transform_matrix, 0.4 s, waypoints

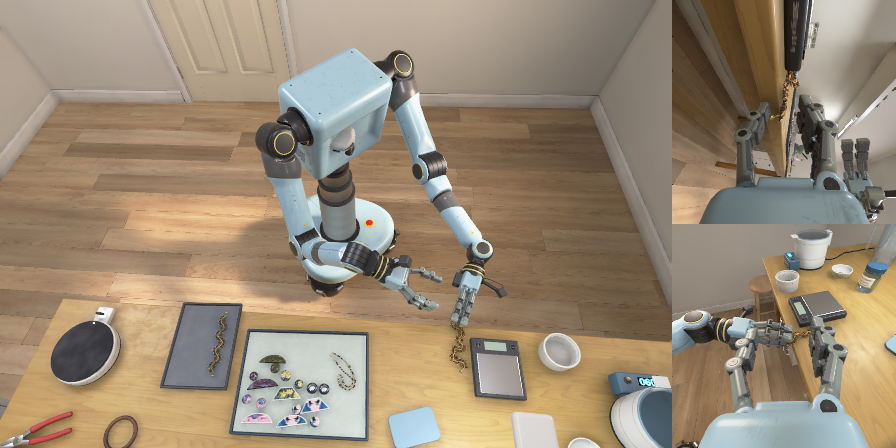R 660 -181 889, 80 49 -35, 52 -85 0, 66. L 735 -143 757, 43 -89 -15, 6 -14 99, 37. Camera 849 -600 1840, -46 32 -83, 63 77 -6
right matrix: 0.298 0.519 0.801 0.660 0.180 -0.855 0.487 -0.181 0.937 -0.001 -0.348 0.889; gripper: 0.066
left matrix: 0.902 0.063 0.426 0.735 0.431 -0.138 -0.892 -0.143 0.003 0.988 -0.152 0.757; gripper: 0.037

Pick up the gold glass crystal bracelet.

right matrix: 0.298 0.519 0.801 0.660 0.180 -0.855 0.487 -0.181 0.937 -0.001 -0.349 0.889
left matrix: 0.902 0.063 0.427 0.735 0.431 -0.139 -0.892 -0.142 0.003 0.988 -0.152 0.757; gripper: 0.000
